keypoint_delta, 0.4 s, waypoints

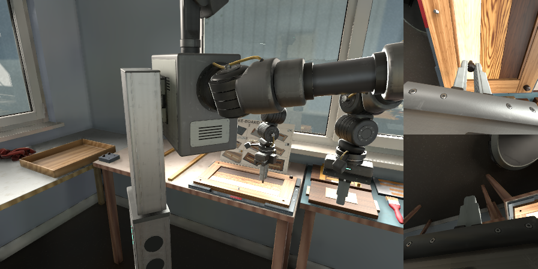R 398 381 597, 0 100 0, -84 0 54, 0. L 278 500 967, -1 100 0, 67 1 74, 14. Base. Camera 593, 0 30 95, 100 0 0

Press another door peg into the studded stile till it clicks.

R500500499504500499496500503 L552506421493500489511500509 B500500500
